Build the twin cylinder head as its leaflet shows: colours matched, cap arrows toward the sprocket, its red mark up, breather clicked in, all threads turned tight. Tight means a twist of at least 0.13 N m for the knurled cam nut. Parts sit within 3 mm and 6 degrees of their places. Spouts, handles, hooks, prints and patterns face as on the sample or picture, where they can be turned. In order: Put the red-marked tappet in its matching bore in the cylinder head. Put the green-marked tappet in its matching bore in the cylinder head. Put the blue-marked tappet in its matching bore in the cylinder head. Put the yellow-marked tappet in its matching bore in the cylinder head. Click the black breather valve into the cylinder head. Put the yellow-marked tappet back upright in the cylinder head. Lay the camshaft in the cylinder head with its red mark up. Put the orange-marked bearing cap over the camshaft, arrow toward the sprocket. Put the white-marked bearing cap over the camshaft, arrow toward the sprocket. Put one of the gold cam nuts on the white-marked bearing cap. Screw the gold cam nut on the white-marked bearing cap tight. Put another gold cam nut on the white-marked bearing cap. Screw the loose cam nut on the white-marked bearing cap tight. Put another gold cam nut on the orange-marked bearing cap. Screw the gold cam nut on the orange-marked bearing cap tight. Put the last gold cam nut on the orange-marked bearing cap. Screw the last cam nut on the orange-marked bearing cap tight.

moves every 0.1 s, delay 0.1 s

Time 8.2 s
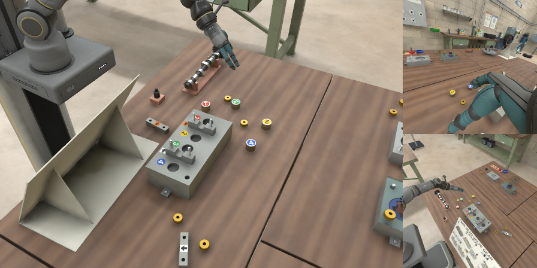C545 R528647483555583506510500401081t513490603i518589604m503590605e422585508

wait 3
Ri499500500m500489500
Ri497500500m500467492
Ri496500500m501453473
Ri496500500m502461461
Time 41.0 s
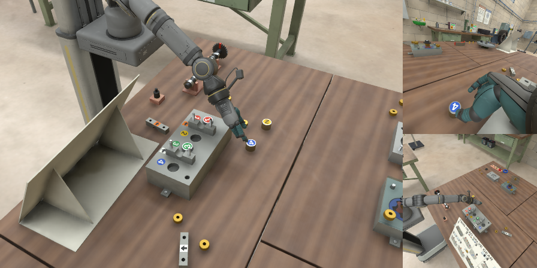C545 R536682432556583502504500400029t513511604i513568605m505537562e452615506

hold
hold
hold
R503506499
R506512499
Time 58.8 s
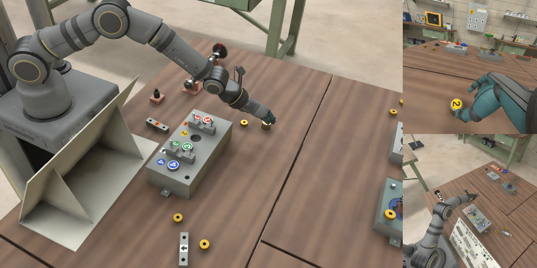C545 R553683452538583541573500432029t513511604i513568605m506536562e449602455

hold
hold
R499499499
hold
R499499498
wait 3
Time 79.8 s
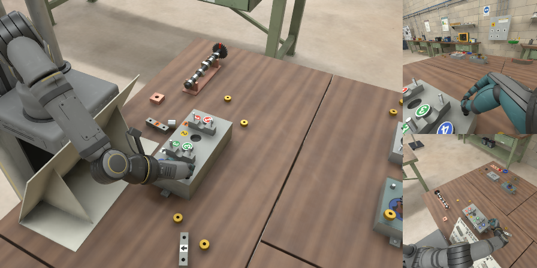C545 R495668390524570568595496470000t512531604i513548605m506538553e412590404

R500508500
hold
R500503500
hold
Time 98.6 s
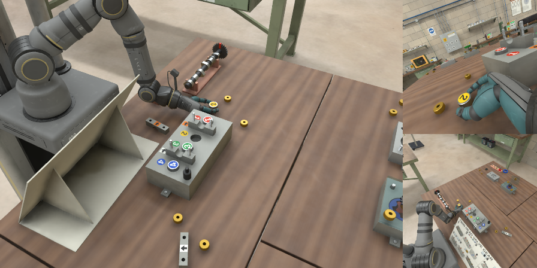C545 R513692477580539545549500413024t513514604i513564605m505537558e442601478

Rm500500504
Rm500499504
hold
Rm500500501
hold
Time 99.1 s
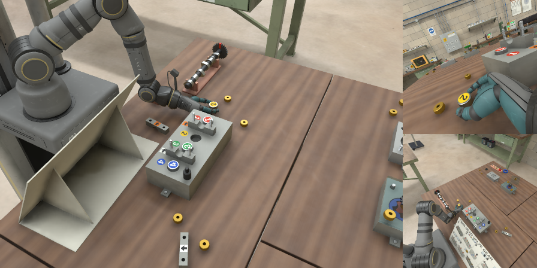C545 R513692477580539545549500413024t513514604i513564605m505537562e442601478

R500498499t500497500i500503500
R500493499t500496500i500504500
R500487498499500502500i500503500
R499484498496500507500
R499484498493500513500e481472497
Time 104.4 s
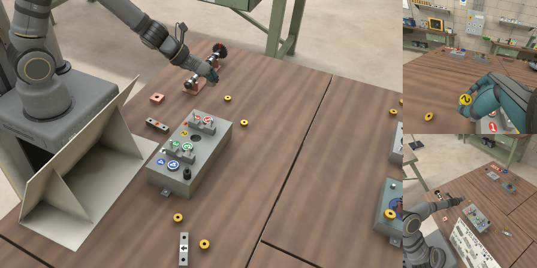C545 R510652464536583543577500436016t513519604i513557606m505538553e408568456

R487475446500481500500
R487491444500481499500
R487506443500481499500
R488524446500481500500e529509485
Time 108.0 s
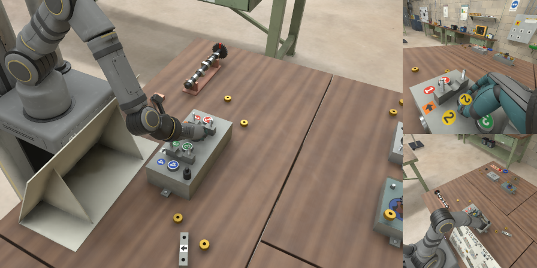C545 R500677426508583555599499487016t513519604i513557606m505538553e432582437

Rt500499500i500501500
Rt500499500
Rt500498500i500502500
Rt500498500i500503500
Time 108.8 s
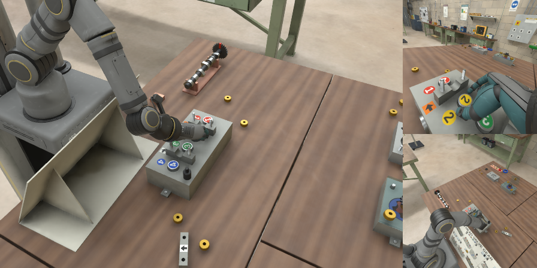C545 R500677426508583555599499487026t513513604i513566606m505537557e432582437

Ri500499500m500500505
hold
hold
R499491500t499499500
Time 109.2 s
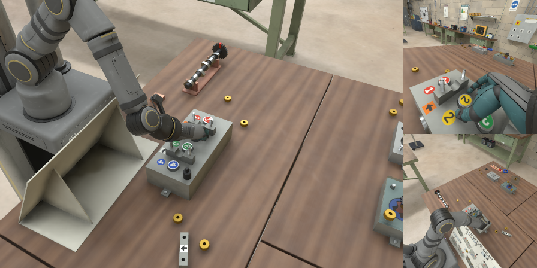C545 R500677426508583555599499487028t513511604i513565606m505536562e432582437

R499481500
R500470500t500502500
R500468499t500504500
R500476499
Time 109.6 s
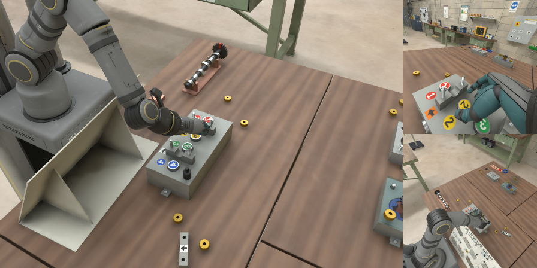C545 R500668426509583555599499487026t512512604i513565606m505537562e427578438

R500487499
hold
hold
hold
hold
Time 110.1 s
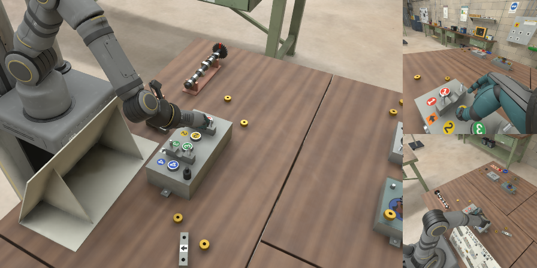C545 R500666426508583555599499487025t512514604i513565606m505537562e426577439

Rt500498501i500503501m500500504
Rt500490501i502511501m499502518
Rt500482500i504519499m498519535
Rt500479498i505519498m498546537
Ri504513498m499545524
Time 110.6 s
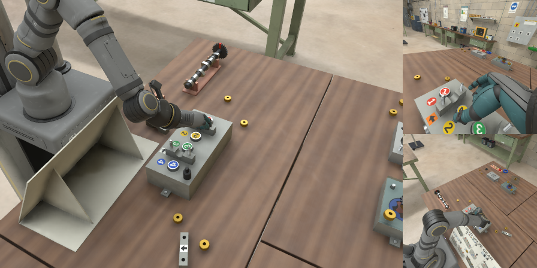C545 R500666426508583555599499487059t512498605i516583606m503554598e426577439

Rm500531508
Rm500516500
hold
hold
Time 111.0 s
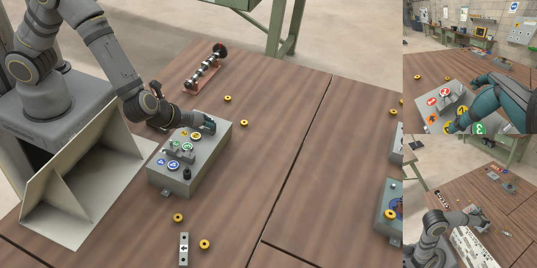C545 R500666426508583555599499487081t512490603i518589604m503588606e426577439

R500487500t500507501i500497501m500498500
R500474500t500512501i500492501m500491500
R500465500t500515501i500489501m500489500
R499466499t500512500i500488500m500489500
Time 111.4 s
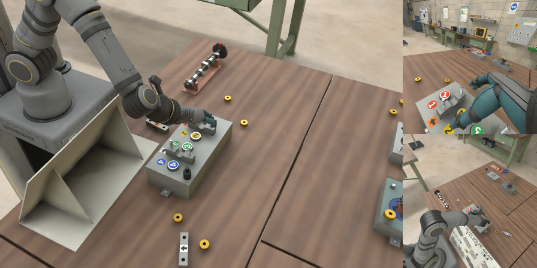C545 R500660427509583555599499487067t512501605i518581606m503581606e422575440

R500476499t500505500i500489500m500488500
Rt500505500i500496500m500495500
Ri500496500m500495500
Rt500505500i500499500m500500499
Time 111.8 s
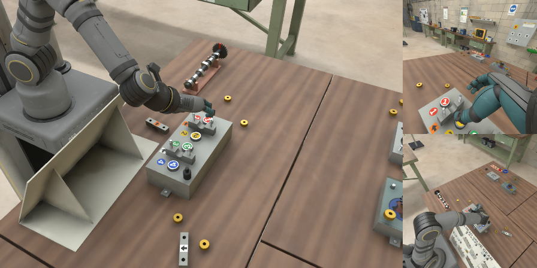C545 R500654427509583555599499487051t512508605i518572606m503572606e419573441

Rt501508500i500496500m500498500
Rt501500500i499500500
R500500502500499501500t500498500i500499500
R502502510501497504500m500499500
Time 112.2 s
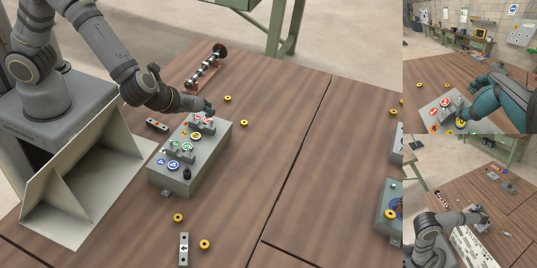C545 R500654427508583555599499487046t513511605i518570606m503570605e419573441

R505504522502495508500
R508508535502492513500
R510510547501490517500
R510513558499489521500
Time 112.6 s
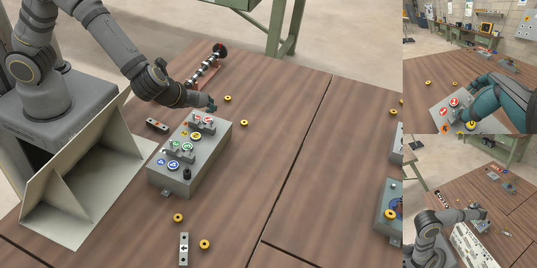C545 R502656437493582557599512495047t513510605i518569606m503569605e422574444

R509515566496489524500
R508517572492490525500e521513524
R507517575487493525500e520514527
R507517577482496522500e519515530
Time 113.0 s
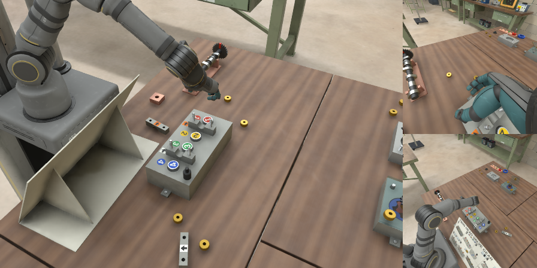C545 R504661461463579548591540505047t513510605i518569606m503569605e430578451

R507515578479499517500e517517534
R507513579476501511500e514518537
R508510578476504504500e510519538
R509506577477506497500e506519539
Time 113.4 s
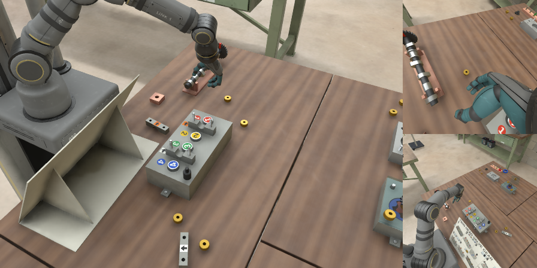C545 R506666487449582526583554492047t513510605i518569606m503569605e435585464

R509502574481508490500e503518538
R508498571485509486500e499517535
R507495566489509484500e497515532
R505493559493508484500e497514528
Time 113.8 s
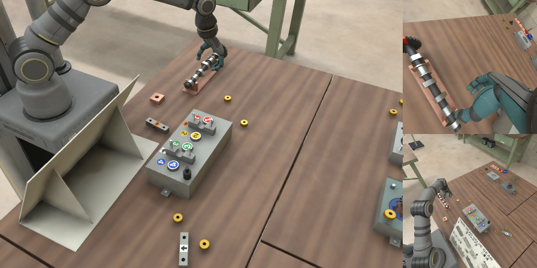C545 R509667514464593512589537473047t513510605i518569606m503569605e435591476

R503493549496506485500e496511523
R501494537498505488500e496509517
R500495524499503492500e497506511
R500497512500502496500
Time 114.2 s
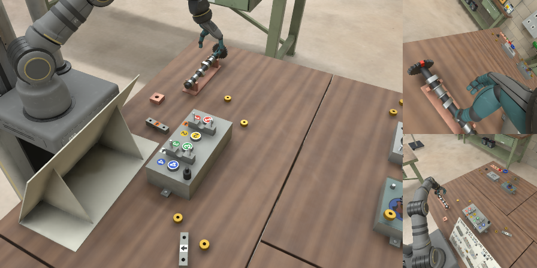C545 R510665526477597511591525467047t513510605i518569606m503569605e434594482

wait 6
R500500498
hold
hold
R500499498
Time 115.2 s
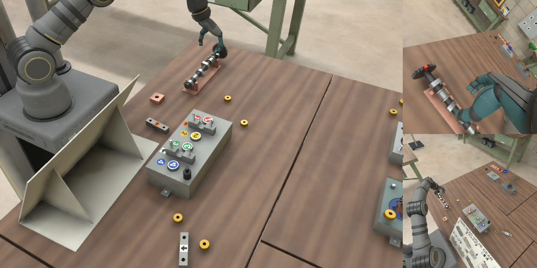C545 R510665527478597511591524466047t513510605i518569606m503569605e434594483

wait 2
R499509499
R499519499
R499527499
R500526499
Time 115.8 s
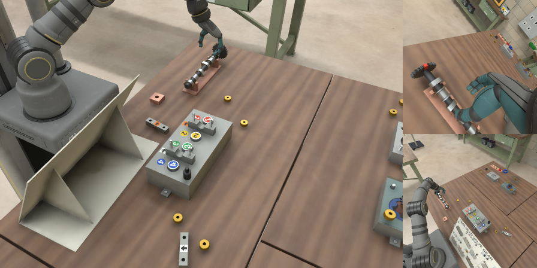C545 R510670527478597511591524466047t513510605i518569606m503569605e435596483

R500518499
hold
hold
R500500499
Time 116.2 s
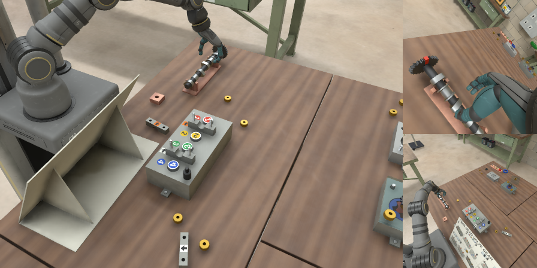C545 R510675527478597511591524466047t513510605i518569606m503569605e435597484

hold
R500501499
R499507500501500499500
R498515501
R496522502
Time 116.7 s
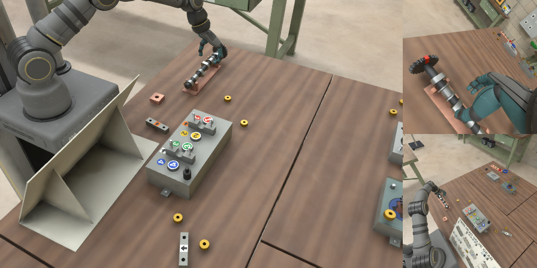C545 R510677528479597512591524467047t513510605i518569606m503569605e435598485

R496524502t500502500i500498500m500498500
R495522501t500507499i500496499
R497517501t500501500i500498500
R498509500
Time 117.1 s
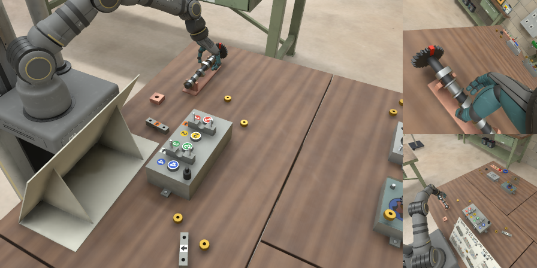C545 R509685528479597512591524467041t513514604i518566605m503568605e436600486

hold
Rt500499500
Rt500502500i500497500m500497500
Rt500505500i500495500m500495500
Ri500495500m500495500
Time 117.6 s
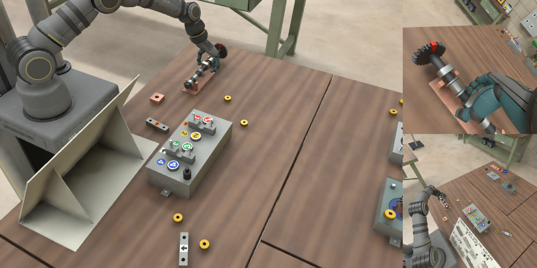C545 R508686529479597512591524467039t513513605i518565606m503565605e436601487

Rt500504500i500494500m500495500
Rt500504500i500494500m500495500
Rt500504500i500494500m500495500
Rt500499500i500494500m500495500
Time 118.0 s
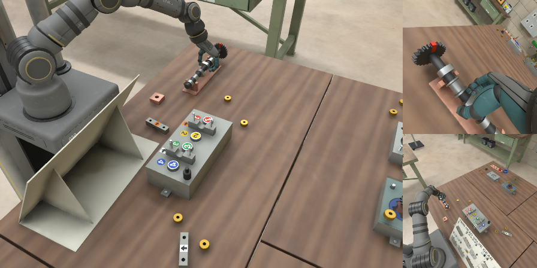C545 R508686529479597512591524467028t513517605i518557606m503559605e436601487

Rt500499500i500494500m500495500
R500500499i500493500m500499500
Rt500502499i500498499m500499499
Rt501514497i499492497m500496498
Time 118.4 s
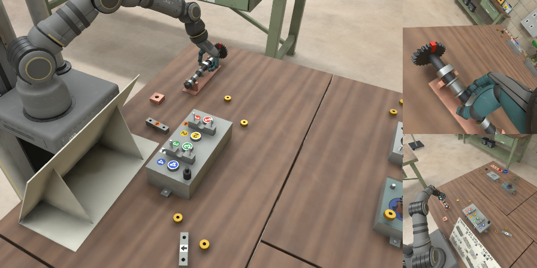C545 R509686529479597512591524467026t513516605i518553606m503557606e436601487

Rt502524493i499486494m500492497
Rt503530490i499481492m500489496
Rt502525491i499481492m501489496
Rt502525491i498480492m501488496
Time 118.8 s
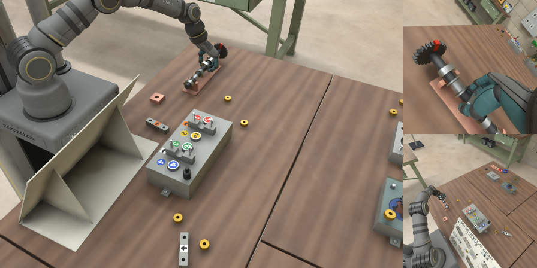C545 R508687529479597512591524467019t513522604i518552605m504555605e436601487

hold
hold
hold
hold
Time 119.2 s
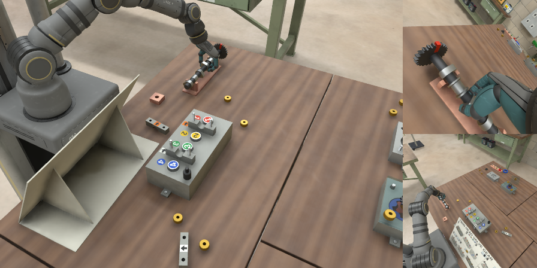C545 R508687529479597512591524467018t511522604i514551605m503555606e436601487

hold
R500496499
R501494499
hold
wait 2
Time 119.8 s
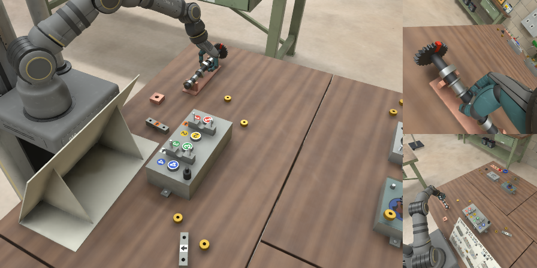C545 R508686529479597512591524467018t512522604i514551605m503555606e436601487

R500491498
R500486498
R499478498
R499472499
R499461498t502525491i503480491
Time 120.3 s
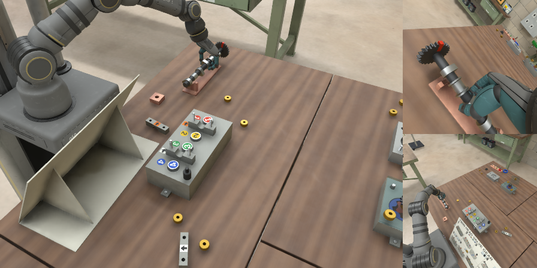C545 R508682529479597512591524467018t513522604i514551605m503555606e435599486

R500457495
R499455488499500499500
R498458480
R497461472499500499500
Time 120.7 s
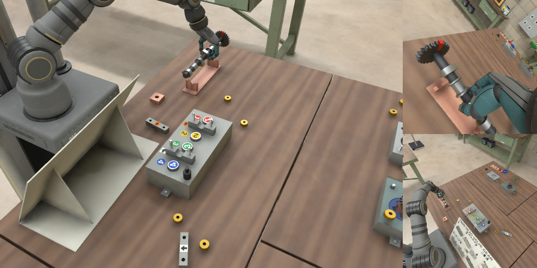C545 R508670527480597511591523467018t512522604i514551605m503555606e432592482

R497465465499500498500
R496471461499500498500
R496476457498500498500
R495480456498500498500
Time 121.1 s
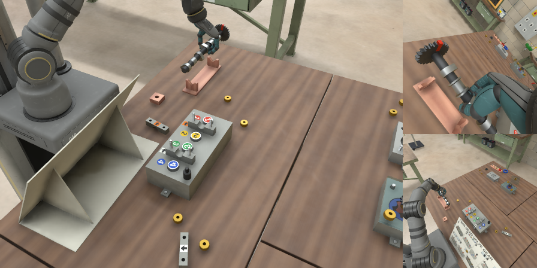C545 R508660515482598510592521466018t512522604i514551605m504555606e427583475

R495482455498500498500t501525491m500488494
R495484455499500498500
R496485454499500498500
R496487453499500498500
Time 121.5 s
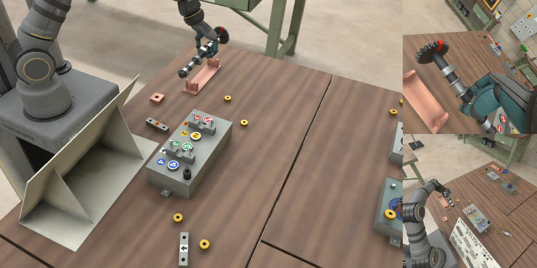C545 R506655500484598509592518466018t511522604i514551605m503555606e422576468

R496488453498500497500
R495490454
R495491454498500497500
R495492453
